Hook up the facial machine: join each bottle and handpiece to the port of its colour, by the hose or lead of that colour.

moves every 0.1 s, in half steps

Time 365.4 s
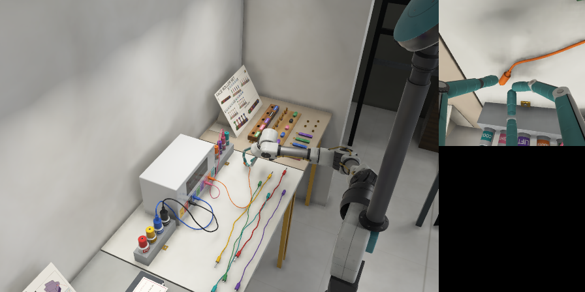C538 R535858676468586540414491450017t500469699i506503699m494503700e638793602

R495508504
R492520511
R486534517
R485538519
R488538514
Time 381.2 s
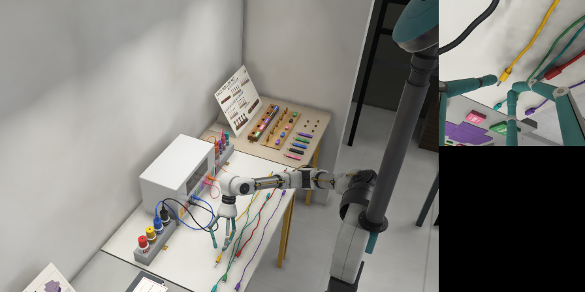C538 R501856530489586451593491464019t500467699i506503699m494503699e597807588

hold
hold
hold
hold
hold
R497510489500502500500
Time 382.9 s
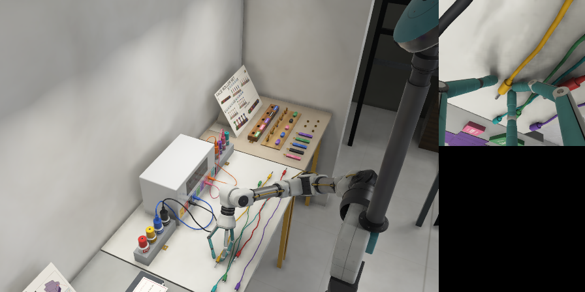C538 R499866525487586451592493462017t500468699i506503699m494503699e597812583

Rt500502500i498499500m502499500
Rt500505500i496498500m504498500
hold
R505506496t500504500
Rt500505500
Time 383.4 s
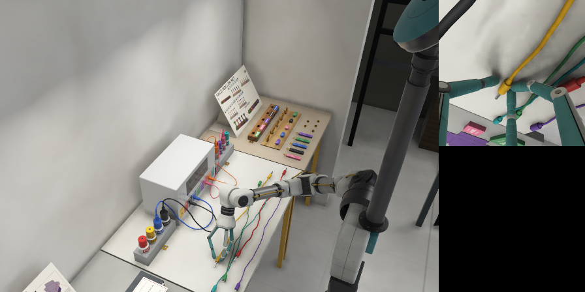C538 R499866525487586451592493462014t500471699i505502700m495502700e597812583

hold
Rt500505500
Rt500505500
hold
Rt500505500
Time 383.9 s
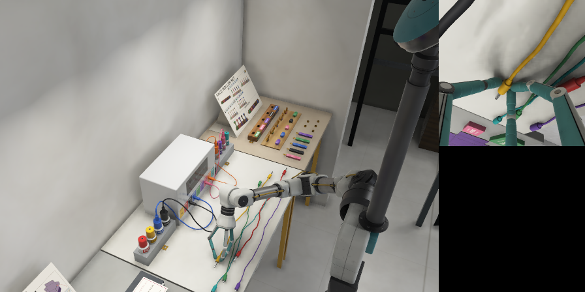C538 R499866525487586451592493462010t500476699i504502700m495502700e597812583

Rt500506498i491495496m510496496
R505504496t500518494i476487487m525487487
R505498496t500529489i463479477m538480477
R504488497501500498500t500531488i460478474m540478474
R503472495506496501500
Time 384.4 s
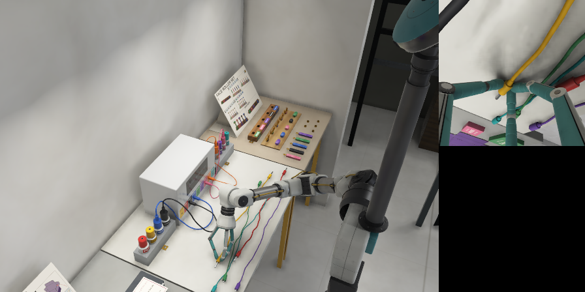C538 R500866525488586451592492462005t500480697i503501699m496501699e597812583

R500454496513490505500t500522493i469482482m532483482
R501436494522482510500t500519494i472484484m529484484
R502422492529478513500
R502412492534474514500
R500406491537472515500
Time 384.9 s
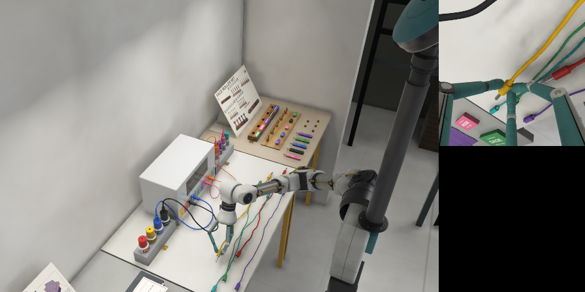C538 R500853525487592464596504474006t500480698i503502699m496501699e593806585

R493406492539470516500
R486410492539470516500
R476418494539470516500
R466426495540470515500
R456434497540470515500
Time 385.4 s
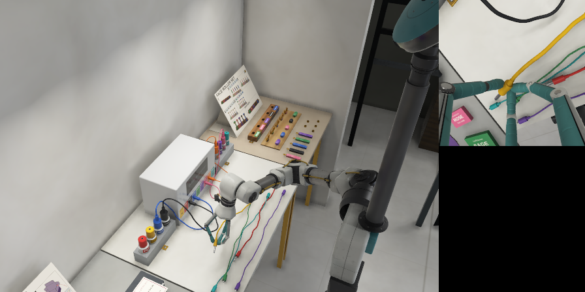C538 R495837526481597487598519497006t500480698i503502699m496501699e582796586

R445440497539468516500
R435448499539468516500
R427454501541470517500
R421460503541470517500
R418462504540470519500
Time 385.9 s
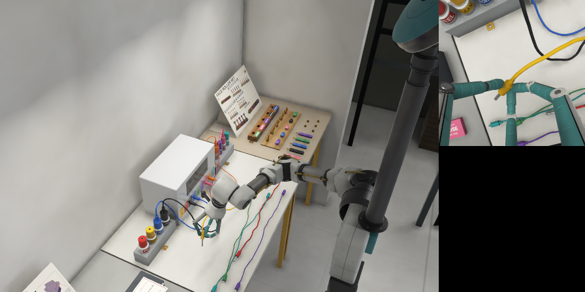C538 R481828528471595508593527524006t500480698i503502699m496501699e568786581

R418462506538470518500
R418464506538470518500
R418464506541470517500e463464476
R418464506541470517500e466466475
R418466506541468517500
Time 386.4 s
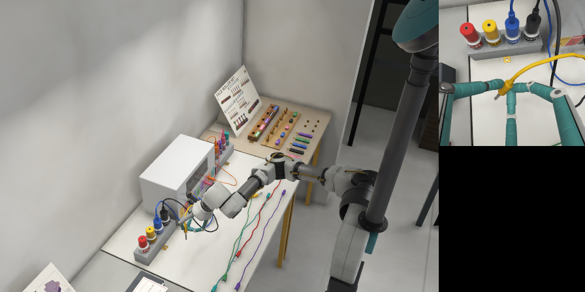C538 R463821531457587525582527550006t500480698i503502699m496501699e559778575

R417466507540468519500
R417472510540468519500
R418476513538470518500e480444494
R419484515538470518500e480428496
R419490520539470516500e481416497
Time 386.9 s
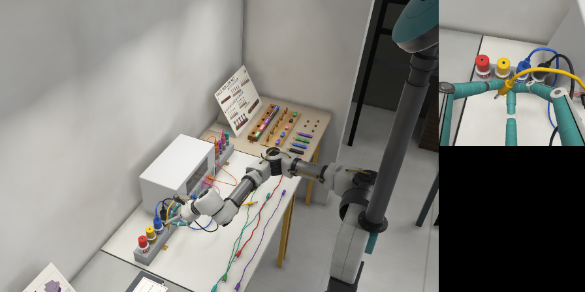C538 R445815534441573535567520572006t500480698i503502699m496501699e554769572

R422500526539470516500e486416497
R423506529539470516500e485426490
R432512529534472516500t500523492i468481481m533482481e490440493
R439514529531474514500t500521493i470482482m531483482e491460491
R450514525526478512500t500519494i472483484m529484484e493480492
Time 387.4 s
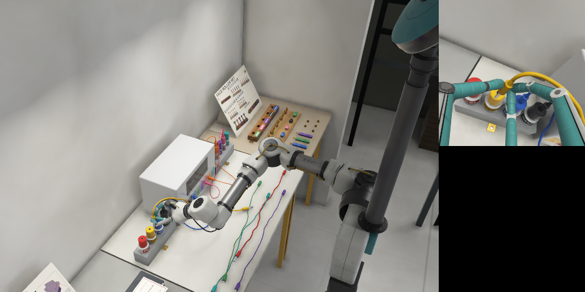C538 R430816540427557538550506586006t500480697i503502699m496501699e551755570

R460510519520484509500
R474504511512490507500
R489504503507494504500
hold
hold
